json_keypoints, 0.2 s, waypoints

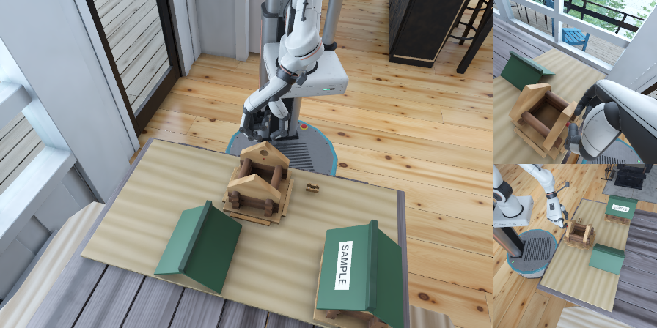R 506 -188 156, 36 13 -92, -16 -97 -20, 10, tips 24 44 155, 25 89 156, 9 62 105, -14 57 94, -30 55 85. Base. Camera 1177 -322 872, -63 7 -77, 10 99 0
{"arm": {"points": [463.4, -203.7, 267.4, 508.9, -173.6, 159.4, 504.0, -203.0, 153.4], "thumb": [24.0, 44.0, 154.8], "index": [24.7, 89.4, 156.3], "middle": [8.9, 62.1, 105.2], "ring": [-14.5, 57.1, 93.7], "little": [-30.4, 55.4, 84.6]}, "base": [0.0, 0.0, 0.000]}

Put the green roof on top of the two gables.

{"arm": {"points": [474.2, -213.8, 281.0, 516.1, -181.7, 172.0, 516.0, -214.0, 167.3], "thumb": [24.1, 42.1, 154.7], "index": [23.9, 90.6, 156.2], "middle": [8.9, 62.1, 105.4], "ring": [-14.6, 57.1, 93.7], "little": [-29.3, 54.8, 83.8]}, "base": [0.1, 0.0, 0.000]}
